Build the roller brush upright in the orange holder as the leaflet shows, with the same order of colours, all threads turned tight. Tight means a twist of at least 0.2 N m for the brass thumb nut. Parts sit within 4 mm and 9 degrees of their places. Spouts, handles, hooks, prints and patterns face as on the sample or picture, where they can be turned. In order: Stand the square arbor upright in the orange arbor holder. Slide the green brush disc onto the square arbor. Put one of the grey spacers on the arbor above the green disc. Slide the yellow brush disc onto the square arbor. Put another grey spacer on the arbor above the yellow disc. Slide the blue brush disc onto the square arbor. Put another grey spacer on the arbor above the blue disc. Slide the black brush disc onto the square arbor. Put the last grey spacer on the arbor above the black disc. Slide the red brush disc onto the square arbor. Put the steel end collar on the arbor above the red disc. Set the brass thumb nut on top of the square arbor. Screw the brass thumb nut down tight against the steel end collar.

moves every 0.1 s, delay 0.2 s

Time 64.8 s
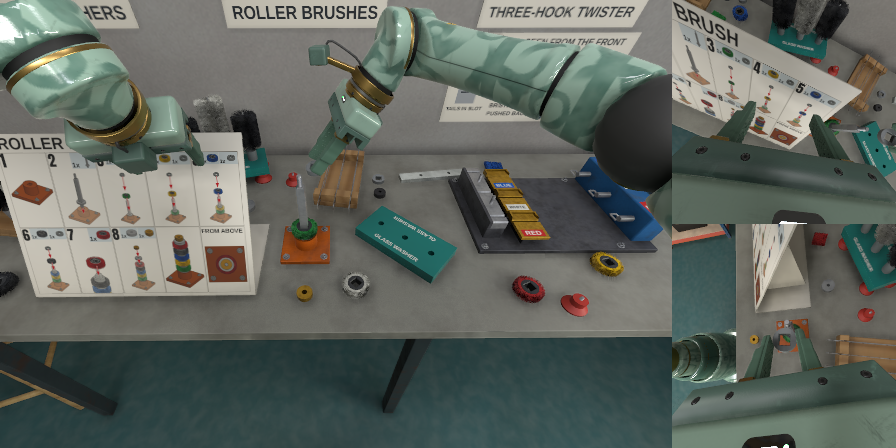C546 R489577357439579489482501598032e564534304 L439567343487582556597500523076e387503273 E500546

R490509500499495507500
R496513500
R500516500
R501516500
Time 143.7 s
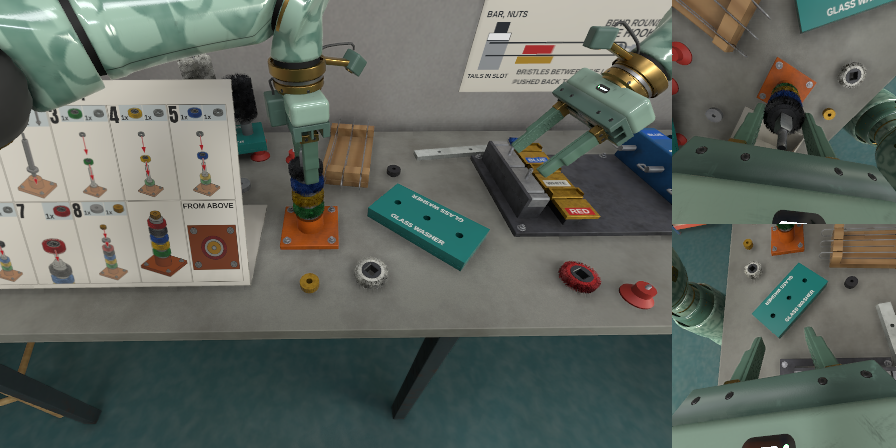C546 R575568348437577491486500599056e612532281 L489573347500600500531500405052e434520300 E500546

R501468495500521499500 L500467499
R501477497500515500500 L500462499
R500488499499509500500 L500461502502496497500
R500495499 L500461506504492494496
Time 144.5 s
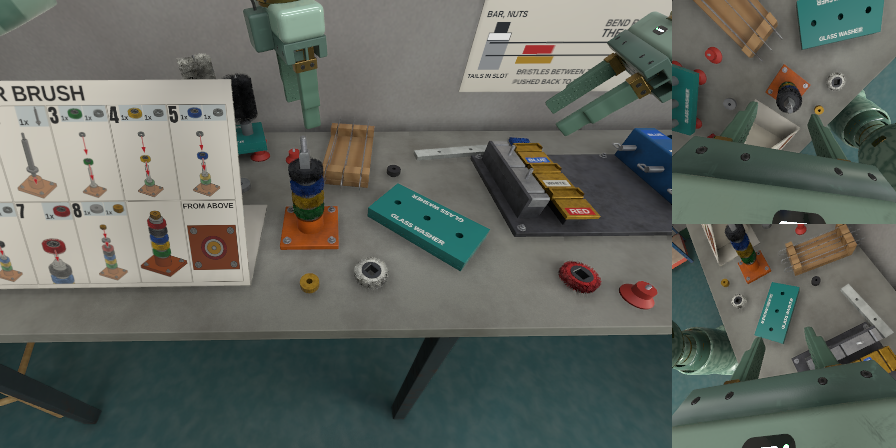C546 R575551347441579515526502596056e621529271 L489549351508599507542503409071e434508296 E500546

Re500499500 L498474518512479484500e478507499
L498475517511481485500
L498480514509485488500
L498486509506490492500
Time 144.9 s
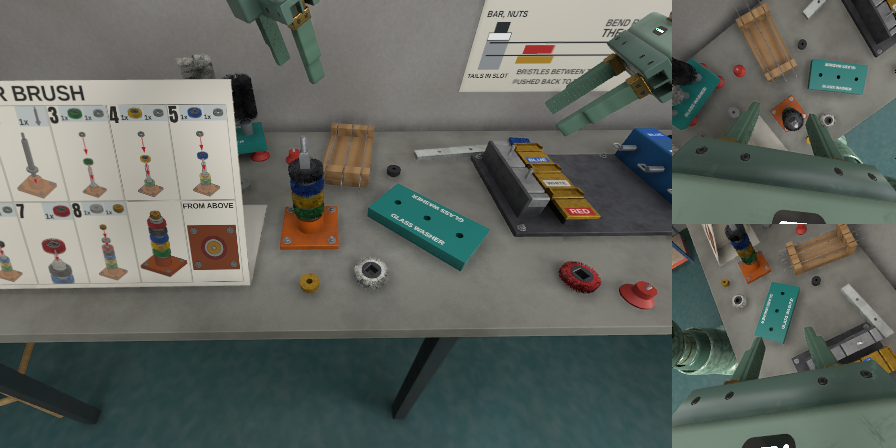C546 R575551347441579515526502597056e621528271 L488538359525592529569504427065e424510295 E500546

L499493504503495496500
L500497502501498498500
hold
L500499499
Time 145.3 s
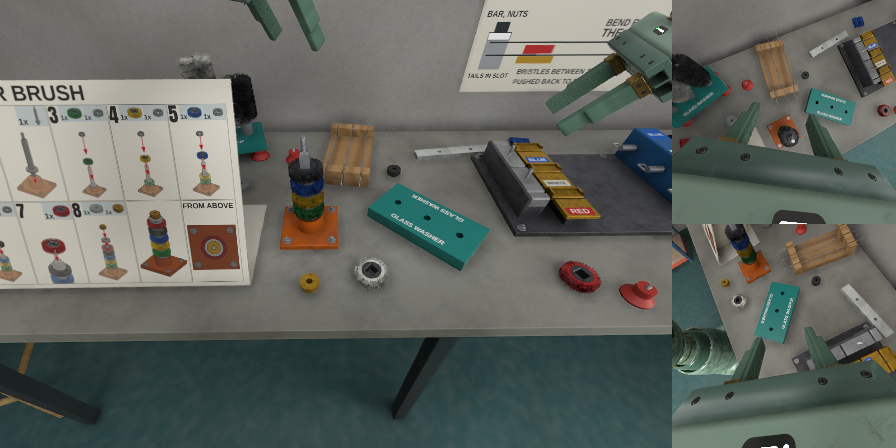C546 R575551347441579515526502597056e621528271 L487532364531585542580500440065e420511295 E500546

hold
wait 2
B501502500
B503507500
B505512500
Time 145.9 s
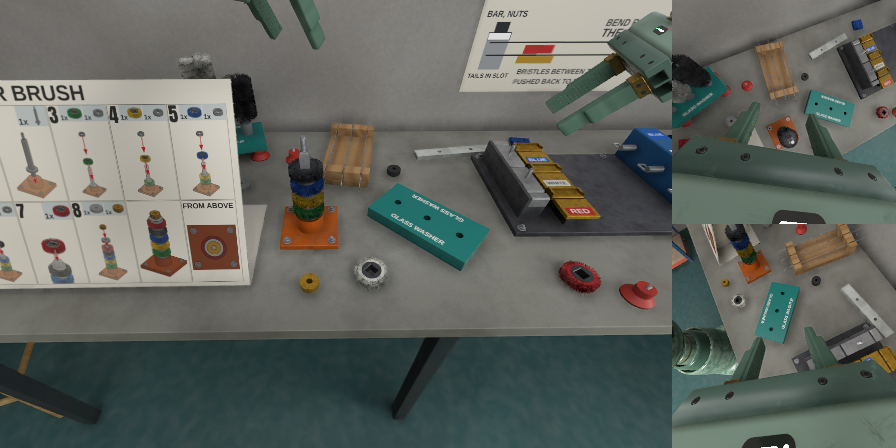C546 R575551347441579515526502597056e621528271 L487531364532585542580500440065e420511295 E500546

B506517500
B508522500
B510527500
B512530500
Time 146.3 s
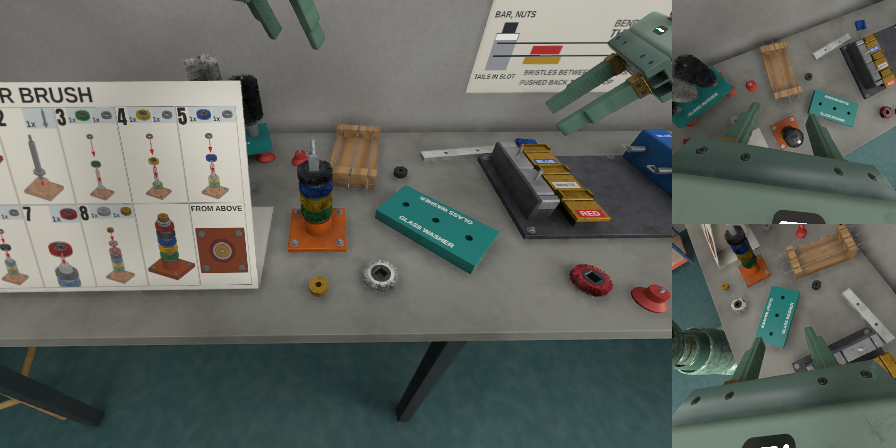C546 R575551347441579515526502597056e620528271 L487531364532585542580500440065e419511295 E500546

B513534500
B514538501
B515542501
B517544500
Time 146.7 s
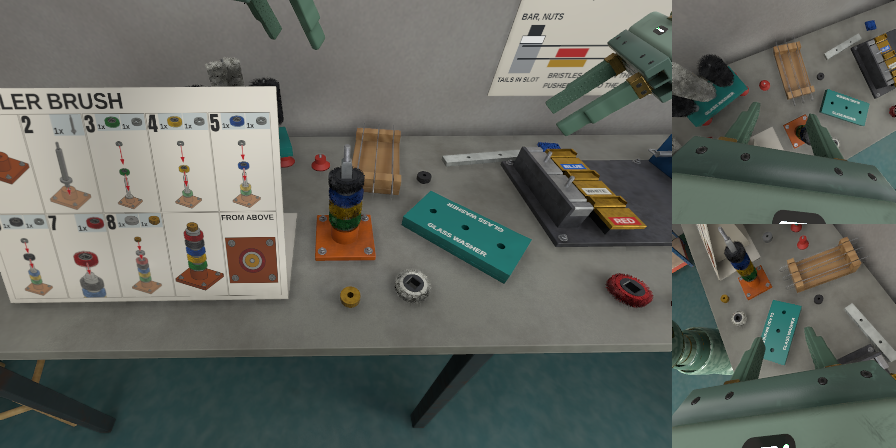C546 R575551347441579515526502597056e621528271 L487531364532585542580500440065e420511295 E500546

R499499500 B518547500
B519549500
B519551500
B520552501
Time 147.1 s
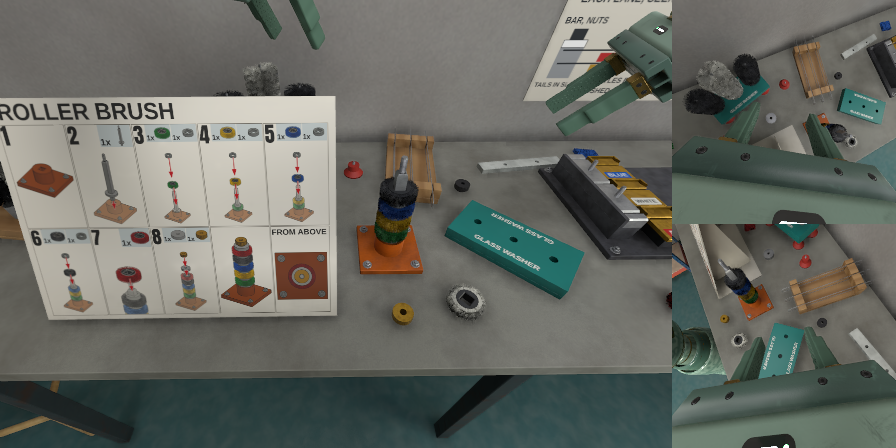C546 R575551347441579515526502597056e621528271 L487531364532585542580500440065e420511295 E500546

B520553501
B520553500
B520553500
B520552500
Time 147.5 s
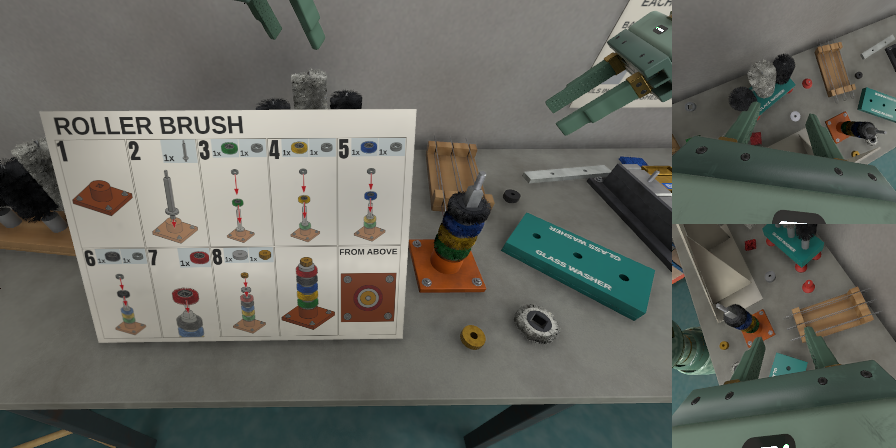C546 R575551347441579515526502597056e621528271 L487531364532585542580500440065e420511295 E500546

B520551500
B519549501
B518547501
B517545500
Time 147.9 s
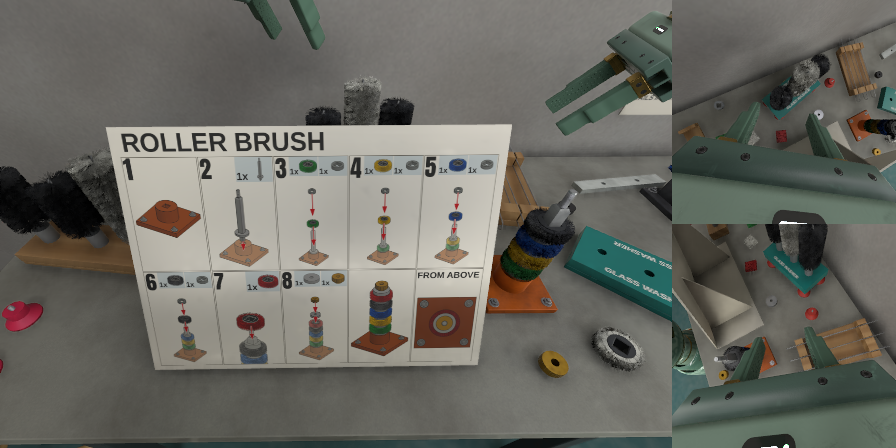C546 R575551347441579515526502597056e618528272 L487531364532585542580500440065e418511295 E500546

B516542500
B514538500
B513535500
B512531500
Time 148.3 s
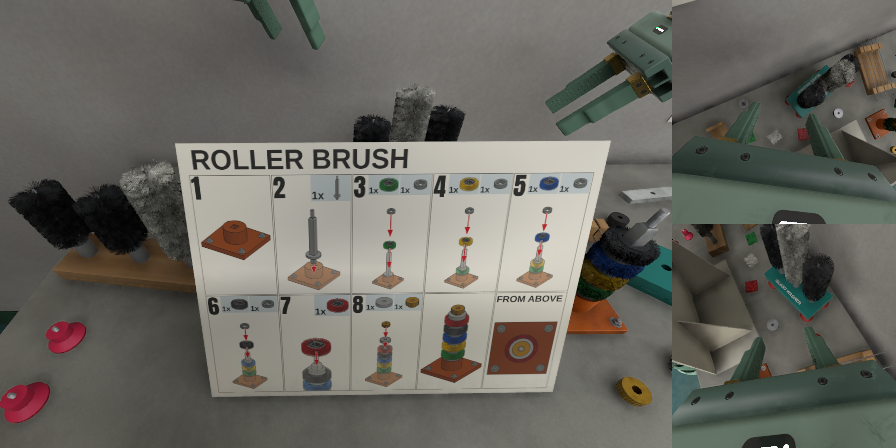C546 R575551347441579515526502597056e621528271 L487531364532585542580500440065e420511295 E500546

B510527501
B508522501
B507517500
B505512500
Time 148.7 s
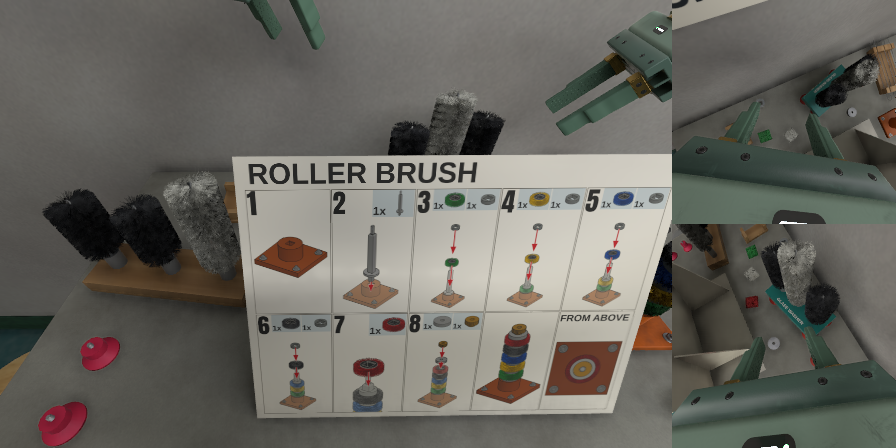C546 R575551347441579515526502597056e620528271 L487532364532585542580500440065e419511295 E500546

B503508500
hold
hold
hold
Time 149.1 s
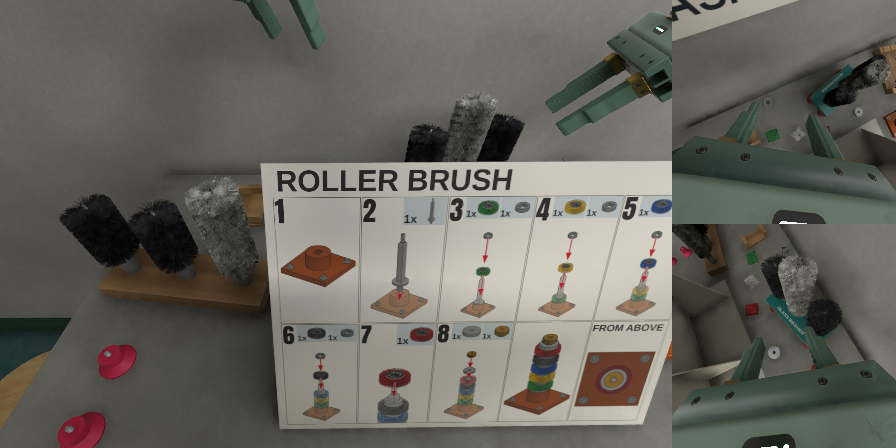C546 R575551347441579515526502597056e621528271 L487532364532585542580500440065e420511294 E500546

hold
hold
hold
Re500501500 Le499491496
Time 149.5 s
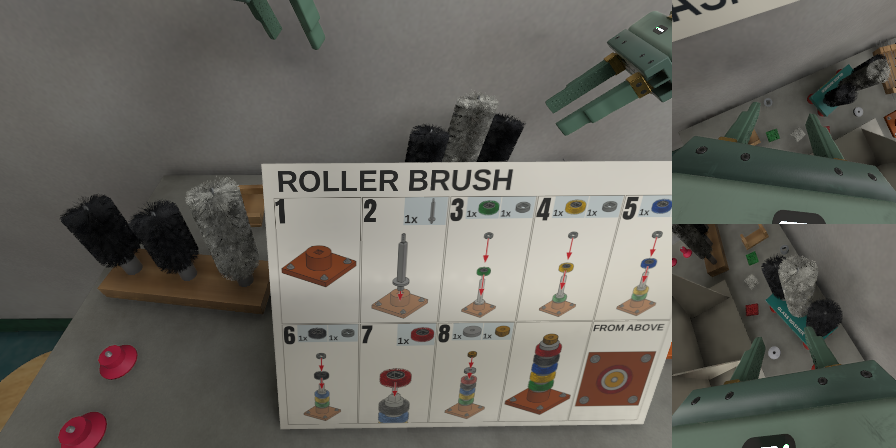C546 R575551347441579515526502597056e621528271 L487531364532585542580500440065e420511295 E500546

Le499482492
Le500480491
Le501481491
L500499500e502480489
